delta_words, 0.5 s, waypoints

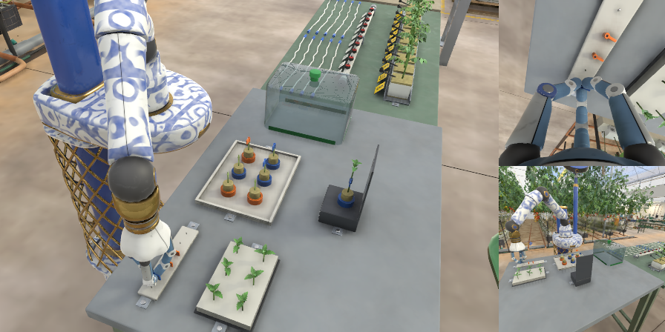R -173 677 465, 0 100 0, 91 0 -42, 3, tips 0 -9 147, 8 4 146, -9 5 146. Base. Camera 719, 2 65 76, 100 -3 0

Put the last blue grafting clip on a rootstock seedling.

R right 65 up 38 away 138 cw 35 close 3t500505498i494497496m507496496 B500500500
